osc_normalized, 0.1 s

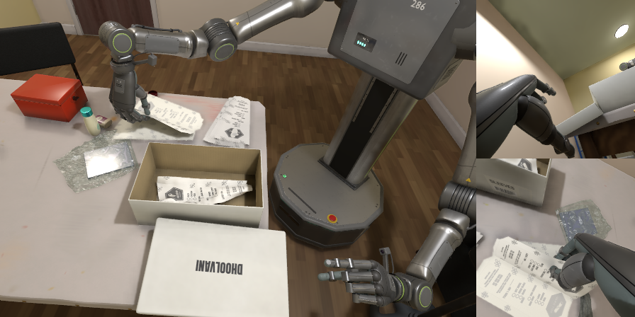R 752 -397 787, -49 -21 -85, 75 40 -53, 0, tips 22 61 142, 25 75 151, 5 76 149, -15 80 144, -33 89 130. L 658 320 738, 72 -67 -19, -25 0 -97, 77, tips 18 10 148, 25 -122 149, 7 -48 76, -12 -44 70, -25 -45 64. Camera 997 336 1367, -46 -49 -74, -78 62 7

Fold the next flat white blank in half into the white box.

[-0.016, -0.010, 0.034, 0.042, -0.070, 0.000, 1.00, 0.000, 0.000, 0.000, 0.001, 0.006, 0.004, 0.000, 0.000, 0.000, 0.000, 0.000, 0.000, 0.000, 0.000, 0.000, 0.000, 0.000, 0.000, 0.000, 0.000, 0.000, -0.34, 0.000, 0.000, 0.000, 0.000, 0.000, 0.000, 0.000, 0.000, 0.000, 0.000, 0.000, 0.000, 0.000, 0.000, 0.000]
